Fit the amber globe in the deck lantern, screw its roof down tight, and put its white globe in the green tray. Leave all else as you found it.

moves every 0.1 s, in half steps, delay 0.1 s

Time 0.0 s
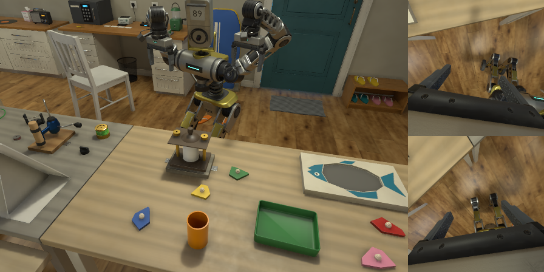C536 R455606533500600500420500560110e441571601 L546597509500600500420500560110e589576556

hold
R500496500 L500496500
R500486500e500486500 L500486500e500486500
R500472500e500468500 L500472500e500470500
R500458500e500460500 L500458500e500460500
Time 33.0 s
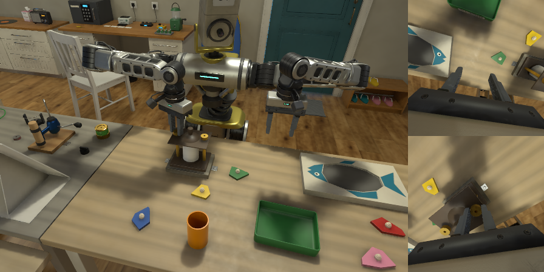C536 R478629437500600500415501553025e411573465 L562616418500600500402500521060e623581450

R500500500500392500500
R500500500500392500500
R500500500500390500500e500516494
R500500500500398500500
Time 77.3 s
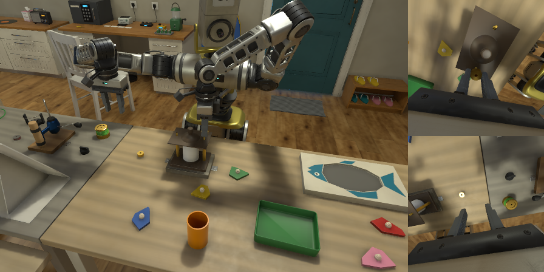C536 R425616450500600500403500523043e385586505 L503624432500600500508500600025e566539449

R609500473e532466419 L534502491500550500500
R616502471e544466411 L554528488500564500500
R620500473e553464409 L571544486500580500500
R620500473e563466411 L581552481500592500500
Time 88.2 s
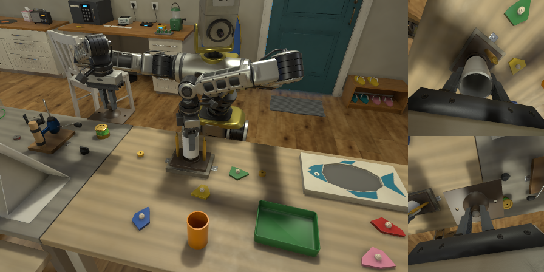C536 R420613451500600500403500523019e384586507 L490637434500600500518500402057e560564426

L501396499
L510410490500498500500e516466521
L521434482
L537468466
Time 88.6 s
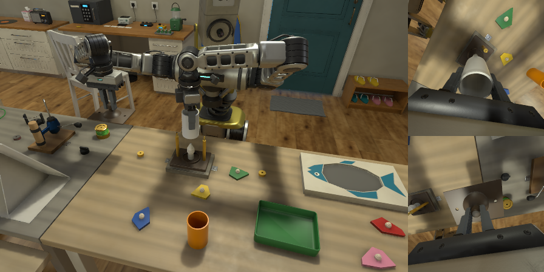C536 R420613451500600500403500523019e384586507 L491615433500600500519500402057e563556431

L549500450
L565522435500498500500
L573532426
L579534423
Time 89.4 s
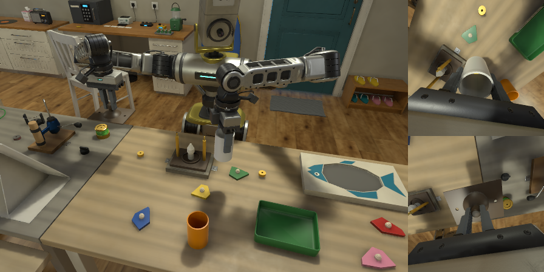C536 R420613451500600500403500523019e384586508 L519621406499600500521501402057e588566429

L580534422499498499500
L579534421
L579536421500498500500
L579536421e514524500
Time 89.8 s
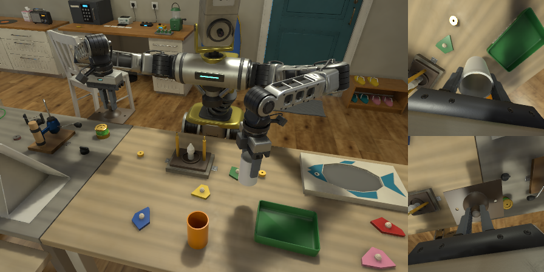C536 R420613451500600500403500523019e384586508 L537629388500600500522500402057e597574429

L579534421499498499500e506520497
L573530426
L566530436
L548522452
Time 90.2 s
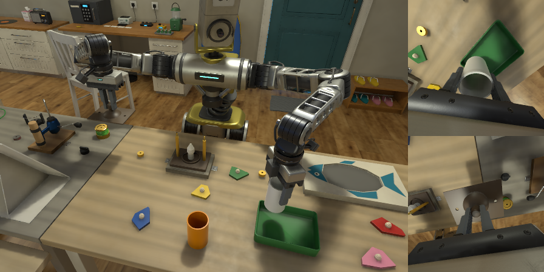C536 R420613451500600500403500523019e384586507 L555636371500600501523501403057e598580428

L527512470
L510502487
L503500497500498500500
hold
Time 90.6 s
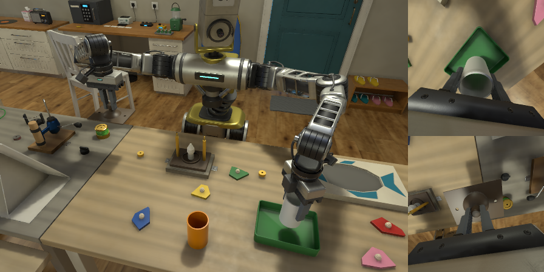C536 R420613451500600500403500523019e384586507 L562640364500600500523500403057e597582427

hold
L497514500
L499532499
L500544500
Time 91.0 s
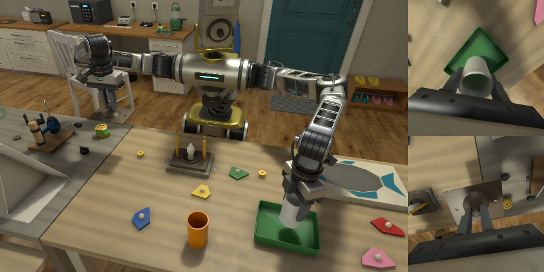C536 R420613451500600500403500523019e384586507 L562641364500600500524500403057e597583427

L501548501
L501538501
L500524500
L500512500
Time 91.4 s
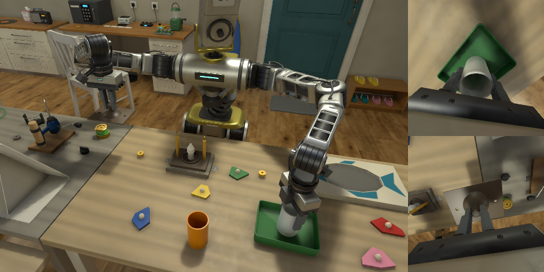C536 R420613451500600500403500523019e384586507 L562651364500600501524500403057e597587426

hold
hold
L500502500500500500522
hold
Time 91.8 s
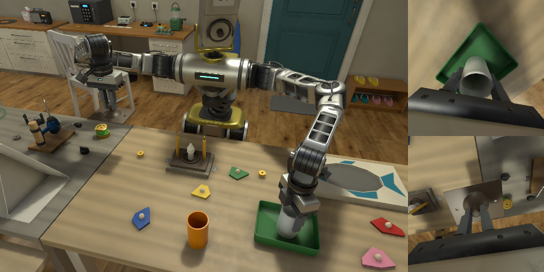C536 R420613451500600500403500523019e384586507 L562652364500600500524500403057e597588426

hold
hold
L500498500
L500484500
L500466500
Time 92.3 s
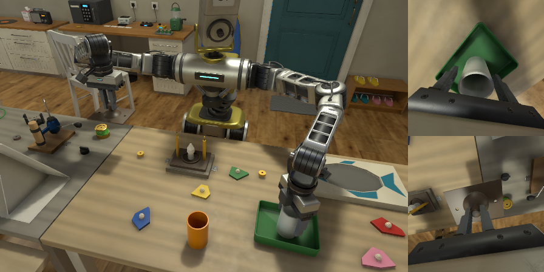C536 R420613451500600500403500523019e384586507 L562652364500600500524500403079e597588426

L497446500499498504500
L493434499499492507500
L475444497497488511500
L450466496496484516500e492484500
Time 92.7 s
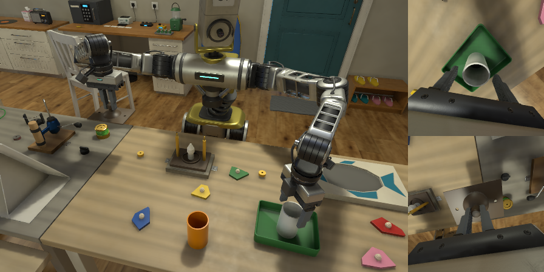C536 R420613451500600500403500523019e384586507 L562641363497600499527500404079e598584427

L422484493492478520500e484490493
L398496489490474524500e480498492
L381500486487470527500
L374498485485468530500
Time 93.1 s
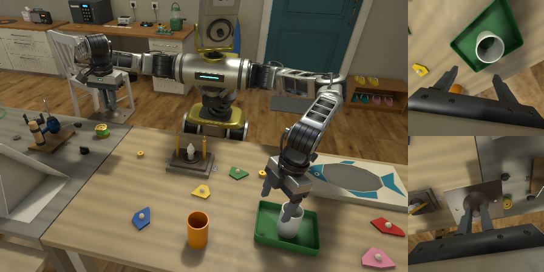C536 R420613451500600500403500523019e384586507 L545636362483598492542500409079e595582426

L371496485482468530500
L374496485480466528500
L380498485480468526500
L392498486482472521500
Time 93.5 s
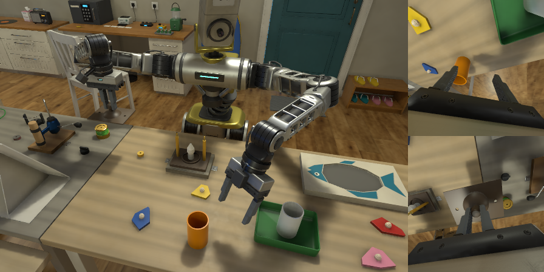C536 R420613451500600500403500523019e384586507 L517636358467591473563500422079e587582423

L422498490485480516500e456486493
L453498493489488509500
L480498494493494504500
L494498497
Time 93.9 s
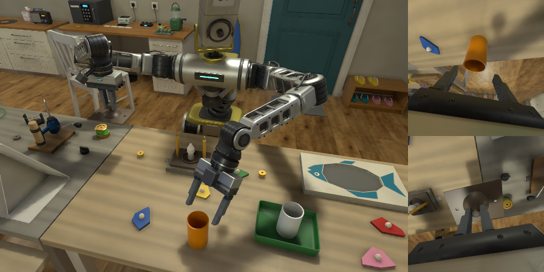C536 R420613451500600500403500523019e384586507 L499636356463583458575500433079e578580421

L500498500500498500500
hold
L500500500500500500500
hold
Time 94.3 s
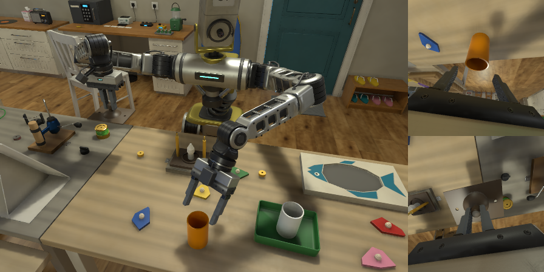C536 R420613451500600500403500523019e384586507 L498635356463582457576500435079e577580421

hold
hold
L496514496
L490530490500500500495
L486548486
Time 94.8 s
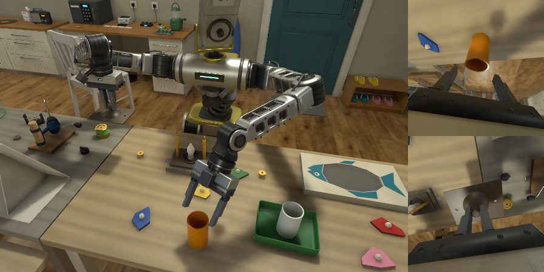C536 R420613451500600500403500523019e384586507 L498637355462582457576500435078e577580421

L484560485
L491552489
L496536496
L501518499
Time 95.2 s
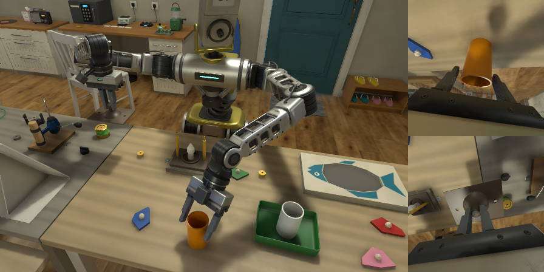C536 R420613451500600500403500523019e384586507 L495648352463582457576500434074e572587419

hold
L500500500
L500498500500500500495
hold
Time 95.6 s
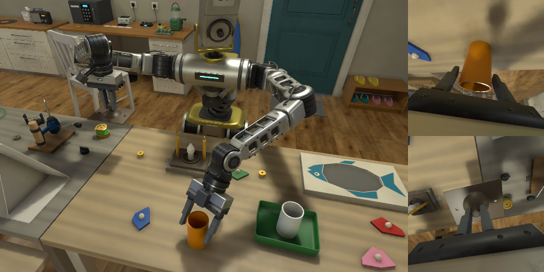C536 R420613451500600500403500523019e384586507 L495650352463582457576500435074e572588419

L500500500500500500495
L500500500
L500500500500500500495
hold
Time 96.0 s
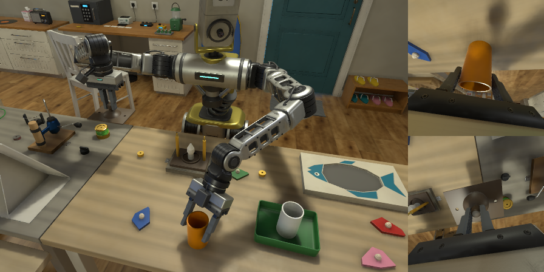C536 R420613451500600500403500523019e384586507 L495650352463582457576500435059e572588419

L500500500500500500495
hold
L500500500500500500495
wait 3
L500486500
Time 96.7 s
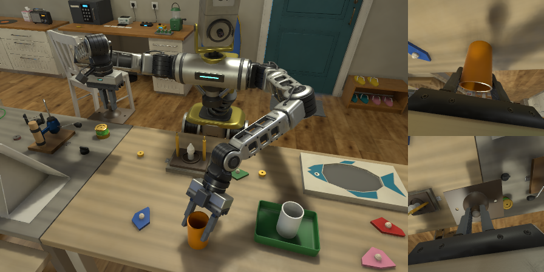C536 R420613451500600500403500523019e384586507 L495650352463582457576500435056e572588419

L500470503
L499458507500504500500
L499456516500506500500
L497460534500510500500
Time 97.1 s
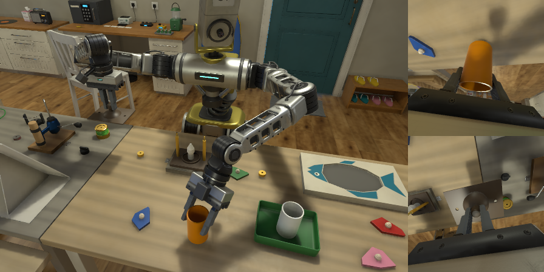C536 R420613451500600500403500523019e384586507 L495643353462582457574500433056e573586419

L493466558500514500500
L490464581500518500500
L489458599500522500500e538460518
L488454609501524501500
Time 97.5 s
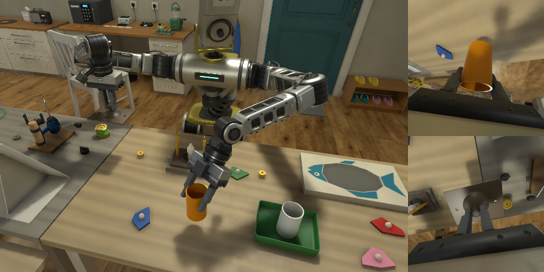C536 R420613451500600500403500523019e384586507 L493635368457582462566499425056e579580421

L488454612503524500500
L489456610501524499500
L489454610500524500500
L488454612501524501500e517470520
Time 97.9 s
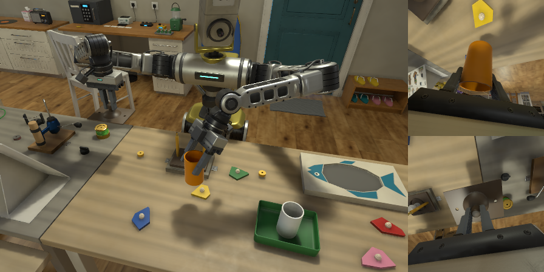C536 R420613451500600500403500523019e384586507 L491625392451582470551499414056e587572426

L488454612503524500500e511468520
L486454610501526499500e506472517
L488456606500524500500e501474516
L490462595500522500500e499476513
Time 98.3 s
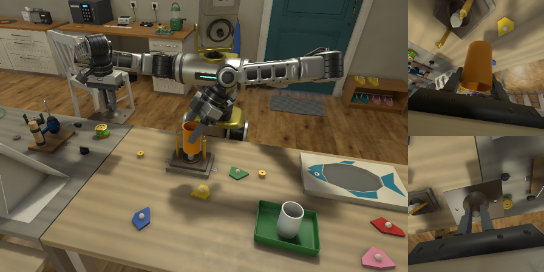C536 R420613451500600500403500523019e384586507 L488615416446582480535500406056e590566430

L493476578501518499500e497482508
L493506558503516500500
L494536540501514501500
L497562520500510500500
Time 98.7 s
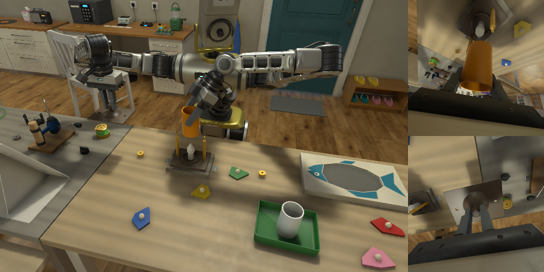C536 R420613451500600500403500523019e384586507 L487613432444582487522500402056e589562432

L499576507500506500500
L500576500
L501570499e489520486
L500554500
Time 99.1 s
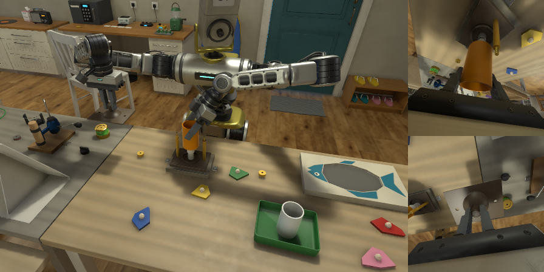C536 R420613451500600500403500523019e384586507 L486629433444582490518500402056e587568428

L501536501
L501518501
L500506500
hold
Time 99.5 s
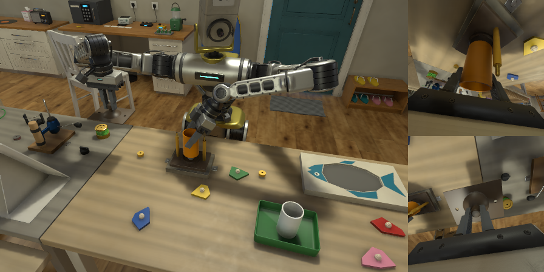C536 R420613451500600500403500523019e384586507 L486636434444582490518500402056e586571426

hold
hold
L500500500
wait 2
L500508500
L499518499
